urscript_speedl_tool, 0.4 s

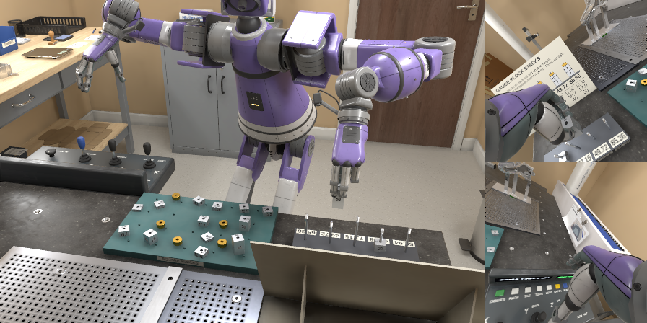R -409 422 1243, 0 100 0, -73 0 -68, 96, tips 15 -12 123, 21 106 124, 4 106 125, -13 107 122. L 201 516 812, 1 100 0, 23 0 97, 19, tips 14 -29 125, 24 -63 126, 6 -64 125, -10 -43 56. Camera 695, -1 48 87, 100 1 0

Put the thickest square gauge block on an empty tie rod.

speedl(in_tool([0.000, 0.000, 0.000, 0.00, 0.00, 0.00]), a=5) # right
rq_move(0) # right
set_thumb([0.000, 0.000, 0.000]) # right
set_index([0.000, 0.000, 0.000]) # right
set_middle([0.000, 0.000, 0.000]) # right
set_ring([0.000, 0.000, 0.000]) # right
speedl(in_tool([-0.103, 0.000, 0.022, 0.00, 0.00, -0.07]), a=5) # left
rq_move(243) # left
set_thumb([0.000, 0.000, 0.000]) # left
set_index([0.000, 0.000, 0.000]) # left
set_middle([0.000, 0.000, 0.000]) # left
set_ring([0.000, 0.000, 0.000]) # left
